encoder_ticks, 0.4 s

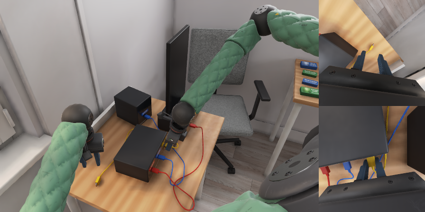R joints 87 23 -122 113 56 -56 73, 623 36 804, 22 12 -97, 51 -86 0, 20. L joints 31 56 -37 116 64 -101 14, 653 369 922, 0 -1 -100, 49 87 0, 36. Torso joints 761. Base. Camera 89 499 1596, 62 -47 -63, -61 -79 -1
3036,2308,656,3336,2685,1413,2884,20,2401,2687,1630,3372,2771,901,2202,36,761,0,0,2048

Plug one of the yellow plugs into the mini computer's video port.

3035,2304,660,3325,2681,1418,2881,0,2401,2686,1630,3370,2771,901,2201,36,761,0,0,2048
